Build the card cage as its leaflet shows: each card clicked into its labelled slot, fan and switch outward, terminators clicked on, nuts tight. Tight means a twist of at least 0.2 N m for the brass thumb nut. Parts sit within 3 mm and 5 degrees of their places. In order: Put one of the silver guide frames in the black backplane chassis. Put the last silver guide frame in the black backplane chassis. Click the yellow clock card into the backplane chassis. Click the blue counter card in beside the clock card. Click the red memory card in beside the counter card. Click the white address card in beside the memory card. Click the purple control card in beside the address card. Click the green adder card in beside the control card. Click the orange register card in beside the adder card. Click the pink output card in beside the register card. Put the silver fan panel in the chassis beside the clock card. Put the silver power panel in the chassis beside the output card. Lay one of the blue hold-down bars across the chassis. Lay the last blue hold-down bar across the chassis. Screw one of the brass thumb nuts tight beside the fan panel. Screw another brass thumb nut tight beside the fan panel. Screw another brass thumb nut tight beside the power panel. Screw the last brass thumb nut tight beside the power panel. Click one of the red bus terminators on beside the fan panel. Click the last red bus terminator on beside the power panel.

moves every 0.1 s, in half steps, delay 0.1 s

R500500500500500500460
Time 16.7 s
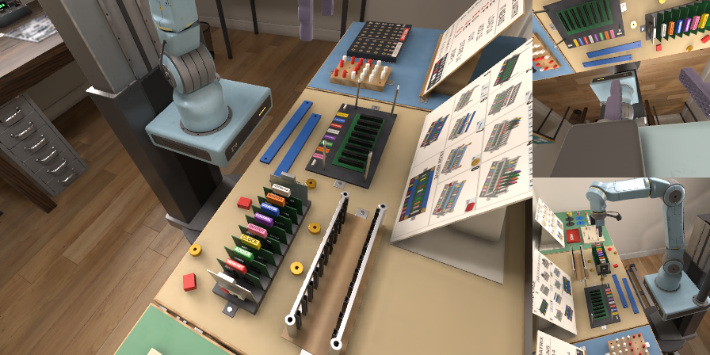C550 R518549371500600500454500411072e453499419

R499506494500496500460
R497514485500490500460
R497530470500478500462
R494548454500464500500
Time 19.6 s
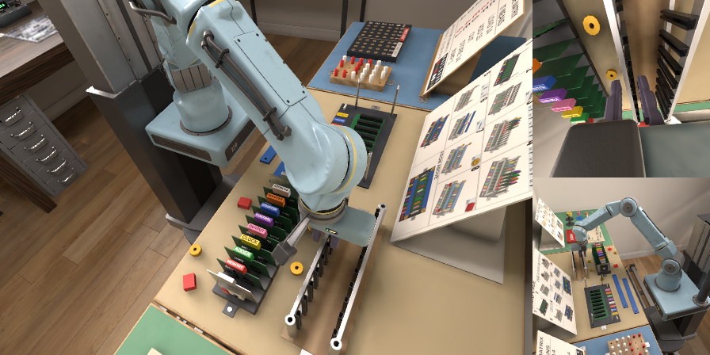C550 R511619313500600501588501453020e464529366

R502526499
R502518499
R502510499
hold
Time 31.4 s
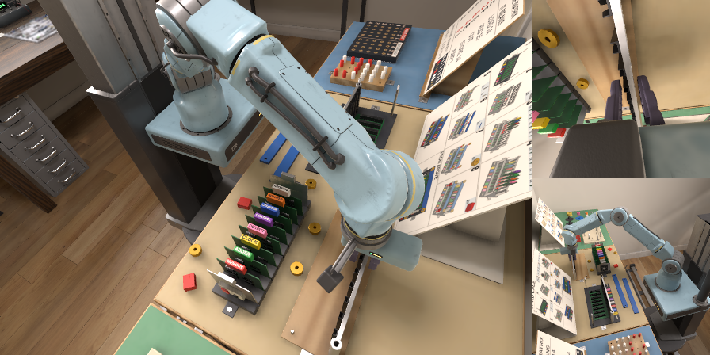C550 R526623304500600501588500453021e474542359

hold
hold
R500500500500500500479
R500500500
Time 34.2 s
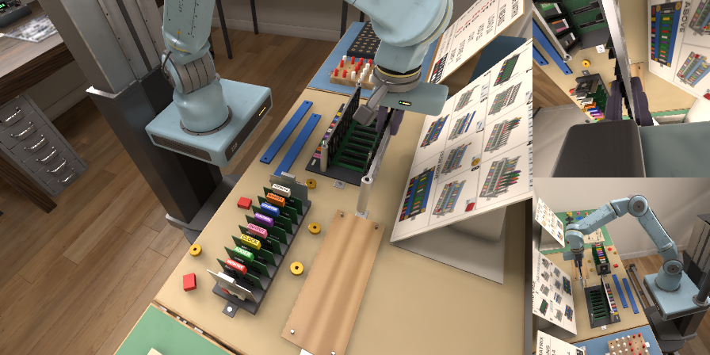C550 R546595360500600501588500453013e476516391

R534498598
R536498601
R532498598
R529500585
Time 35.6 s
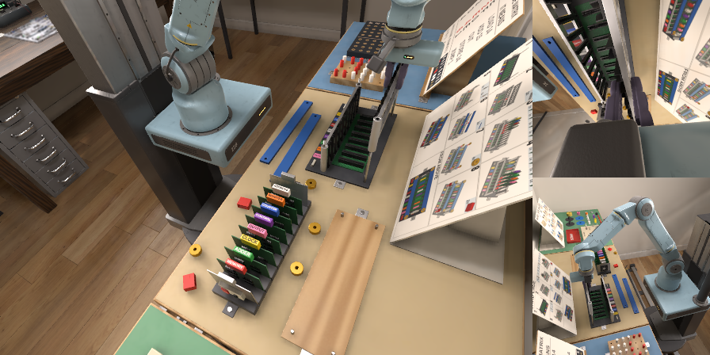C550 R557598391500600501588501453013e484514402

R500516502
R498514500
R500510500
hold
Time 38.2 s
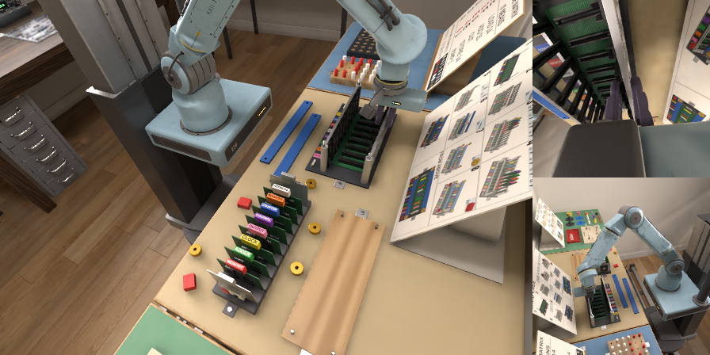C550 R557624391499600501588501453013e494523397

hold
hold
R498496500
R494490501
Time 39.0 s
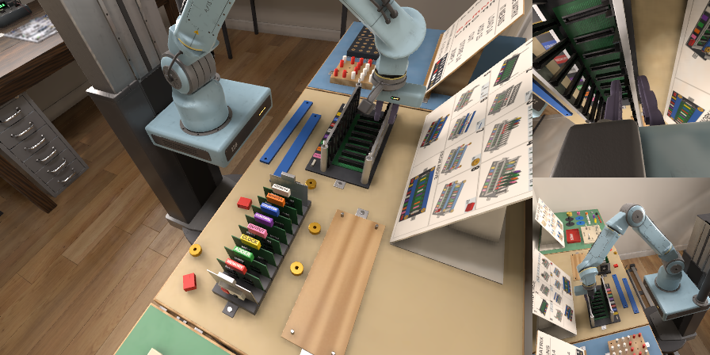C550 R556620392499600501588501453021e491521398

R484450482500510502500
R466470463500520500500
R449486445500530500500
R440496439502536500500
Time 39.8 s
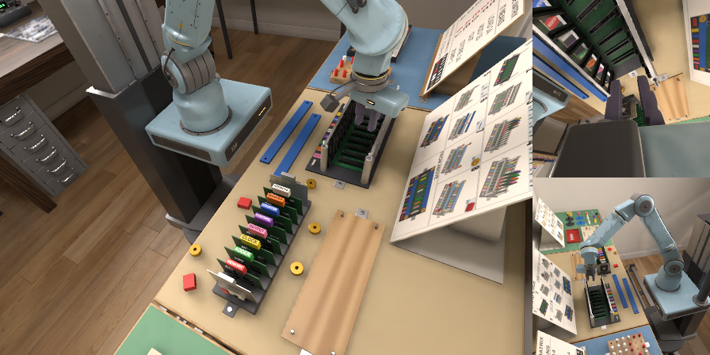C550 R538610374499600501565502424021e477513397

R437500436500538500500
R435500433502538500500
R437500434502536500500
R435500433500538502500
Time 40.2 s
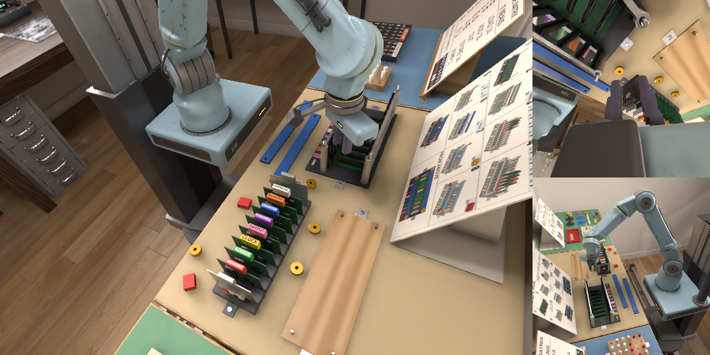C550 R523610358499600503537503407021e467511393

R437500434500538502500
R437500434500538500500
R437500436500538500500
R437500436500538500500
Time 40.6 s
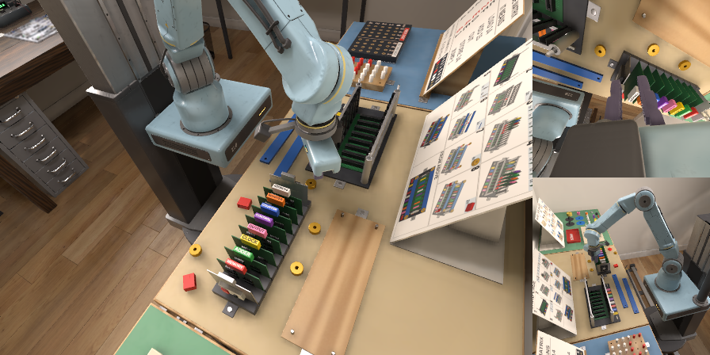C550 R510610345500600503512503401021e464511390

R437500434500538500500
R437500434502538500500
R439502436502536500500
R437500434500538500500
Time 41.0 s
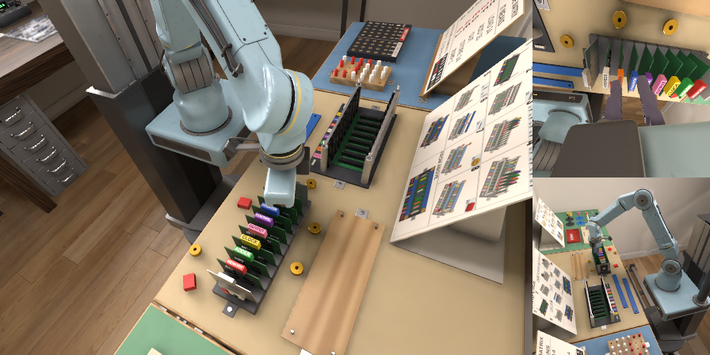C550 R495610329501600504480504402021e458514384

R440502439500536502500
R447508446500530502500
R464516463500522500500
R480524479500512500500
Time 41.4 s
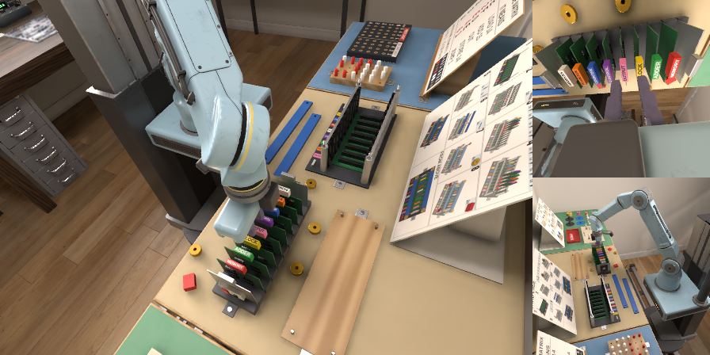C550 R483610318501600504458504409021e456516379

R494522492500504500500
hold
hold
hold
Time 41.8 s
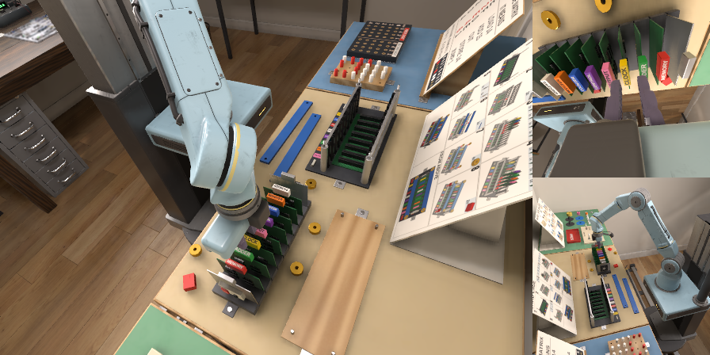C550 R481614315501600504453504412021e456518376

hold
hold
R500500500500500500492
hold
hold
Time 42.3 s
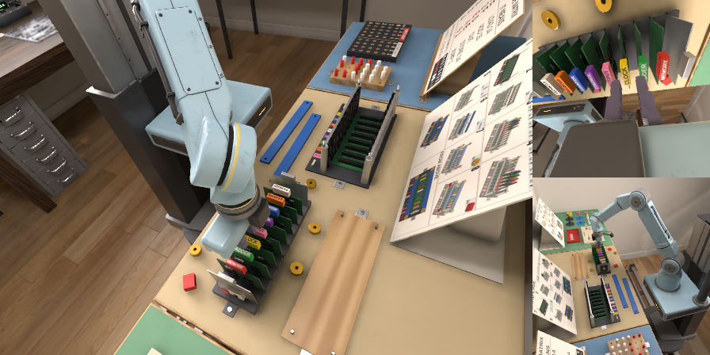C550 R481614315501600504453504412014e456518376

hold
R502504500
R502512500
R502520500499500498500
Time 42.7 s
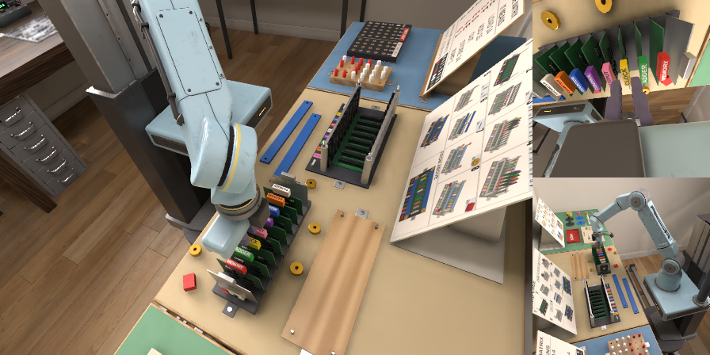C550 R481615315501600504453504412013e456519376

R502524500
R500524500500500500500
R500520498
R498512500
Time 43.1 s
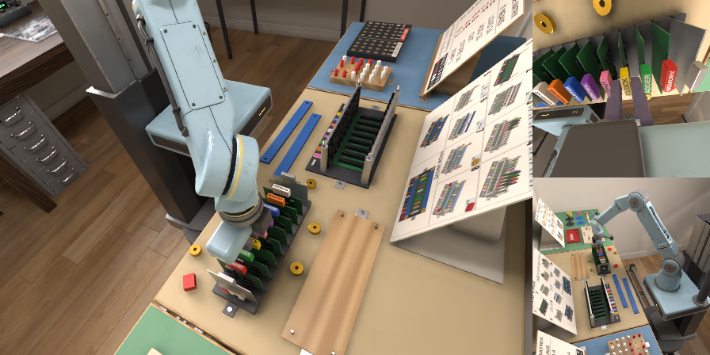C550 R481620315502600504453504412013e456520374

R500504500
hold
R500500500
hold
R500500500500500500487
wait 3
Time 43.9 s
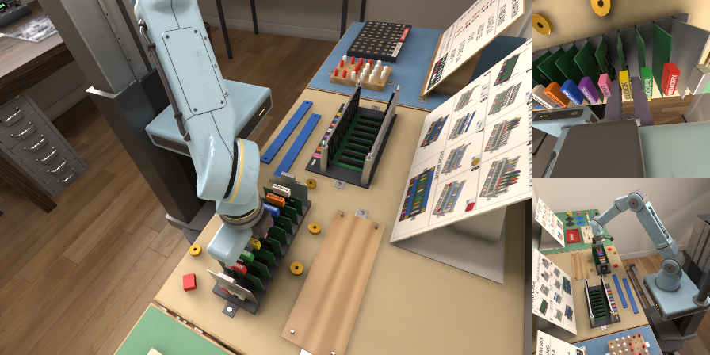C550 R481621315502600504453504412013e457520373

hold
hold
hold
hold
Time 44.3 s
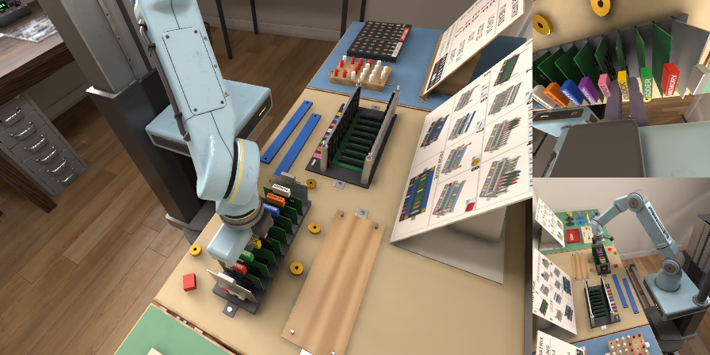C550 R481621315502600503453504412009e457520373

R500492500
R500478500
R498460500
R499442498498500501500
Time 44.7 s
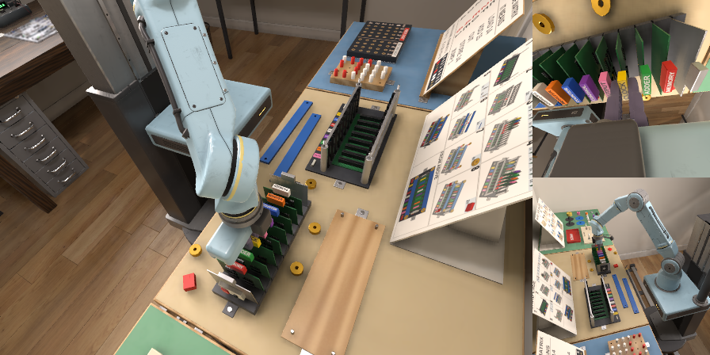C550 R481618315502600503453504412008e456519376

R500428498495500503500
R500420500495500503500
R501418502
R506424508
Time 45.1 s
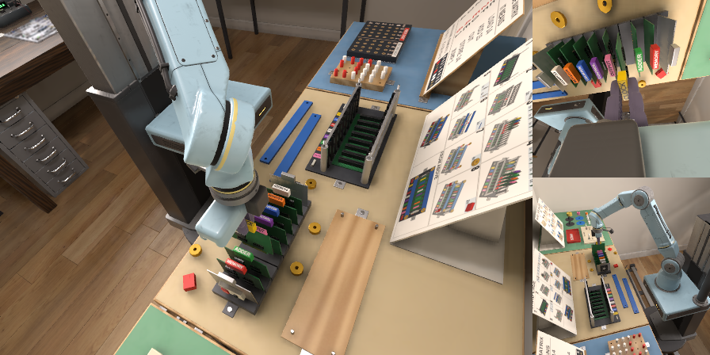C550 R481604315500600501453501412008e455514382

R519444523
R535468545
R550486565
R560496578
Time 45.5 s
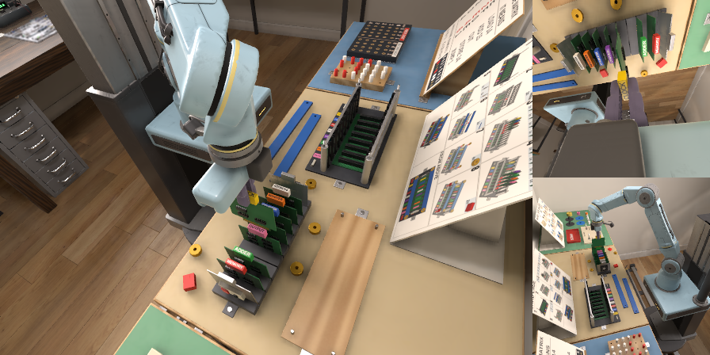C550 R487591322500600500453500412008e456509392

R565500583
R568500588
R566500587
R566500587
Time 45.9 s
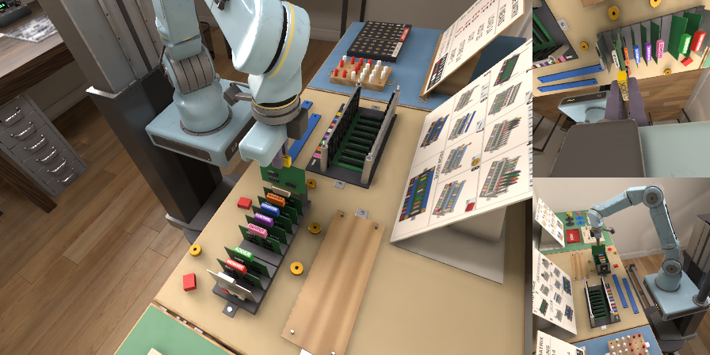C550 R499591338500600500453500412008e458506400

R568500588
R566500587
R566498587
R568498588
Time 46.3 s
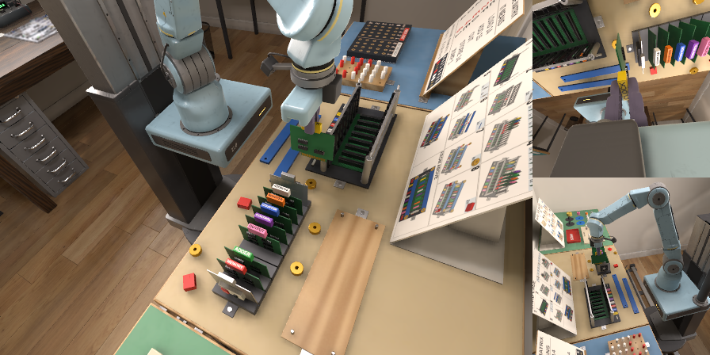C550 R514591357500600500453500412008e461504408

R568500588
R564500585
R566500585
R568502588
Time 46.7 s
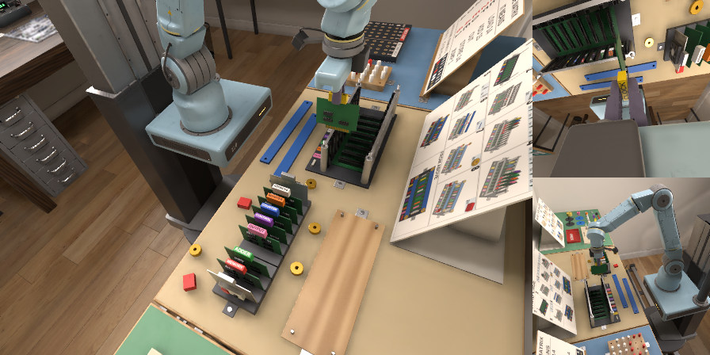C550 R528591376500600500453500412008e465504413

R566500587
R566498585
R568500588e539512509
R564502585e541514508
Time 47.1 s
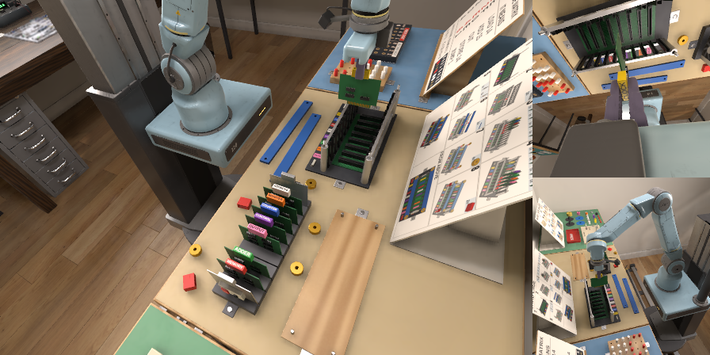C550 R545591398500600500453500412008e475506417

R556504575
R545510560
R530516540
R514520518
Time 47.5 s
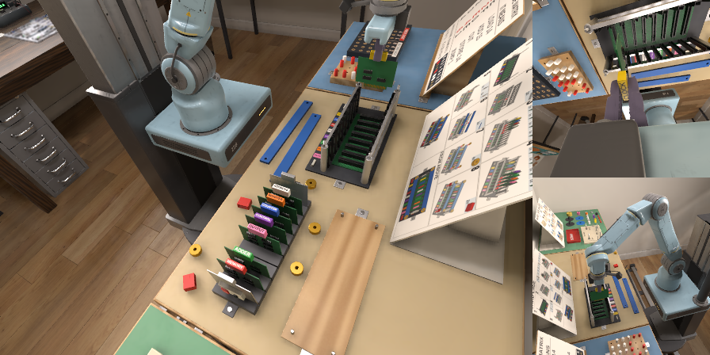C550 R556592412500600500453500412008e482509419

R503516505
R500508500
hold
hold
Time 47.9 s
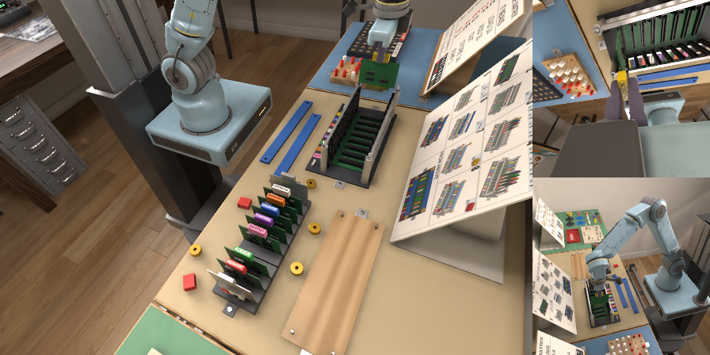C550 R558595414500600500453500412008e484510419

hold
hold
R499514498
R499530498
R499552498502500499500
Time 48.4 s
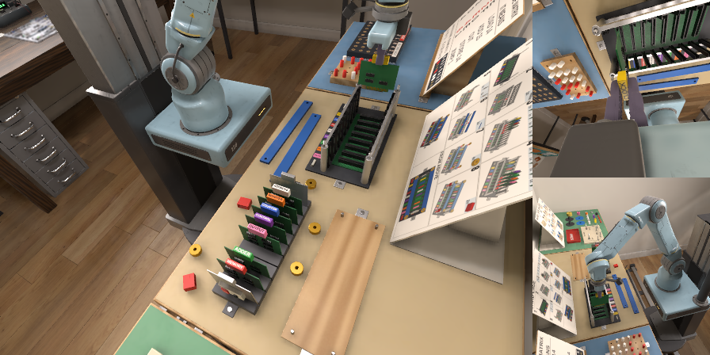C550 R557597414500600500453500412008e485510419

R499568498
R499574498
R500570502
R500550502
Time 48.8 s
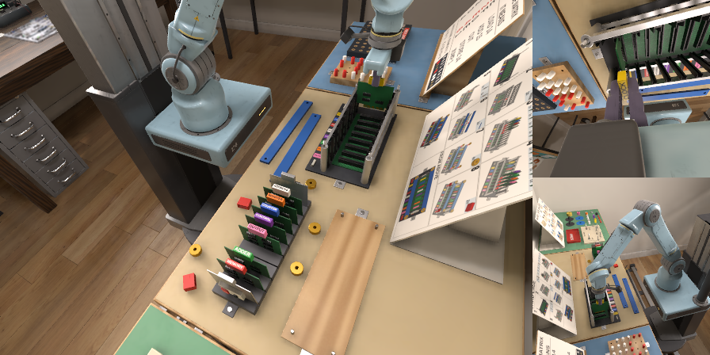C550 R557612414500600501453501412008e490514416

R500530500
R500512500
R500504500
hold
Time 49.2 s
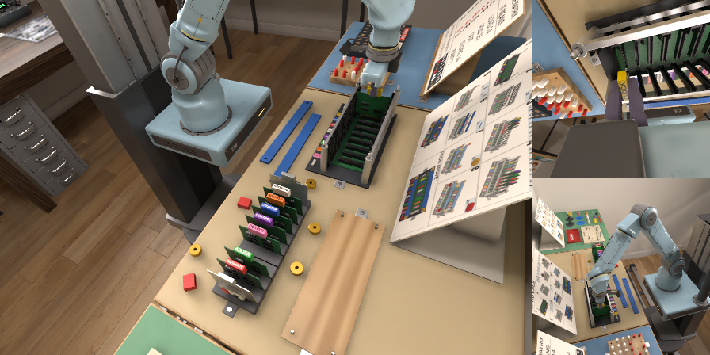C550 R557617414501600501453501412008e494516416

hold
R500510500
R500518500
R500522500
R500522500
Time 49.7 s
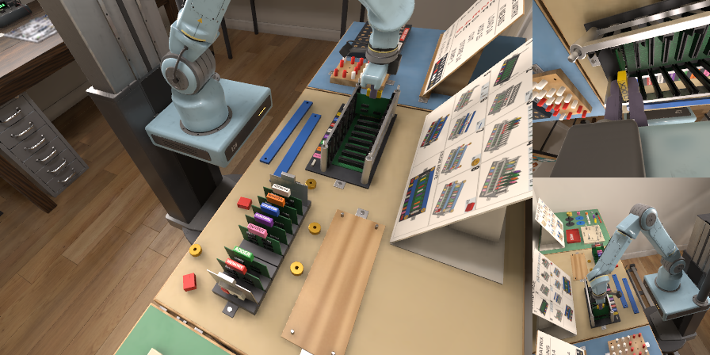C550 R557619414501600501453501412008e494517416

R500524500
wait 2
R500518500
R500510500
R500504500
